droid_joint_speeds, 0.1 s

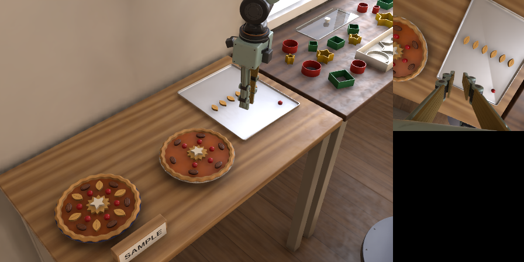R joints 61 42 105 1 33 11, 404 -671 107, 1 0 -100, -96 -29 -1, 26. Torso joints 155. Camera 1292 67 998, -49 -55 -67, -74 67 -1

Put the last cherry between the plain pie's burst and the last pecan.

[0.24, -0.10, 0.30, -0.06, -0.21, -0.33, 0.85, 0.000]
